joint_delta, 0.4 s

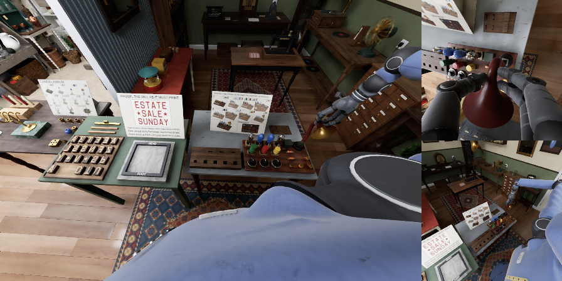R joints 64 105 -78 99 -70 21 -164, 419 -805 280, 12 29 -95, -31 -90 -31, 18, tips 0 -20 176, 15 20 177, -15 22 178. Torso joints 847. Base. Head -20 54. Camera 120 -37 876, 55 -19 -82, -34 -94 -1

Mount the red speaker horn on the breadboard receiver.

R495498491499514498500485t500532483i500474489m500474489
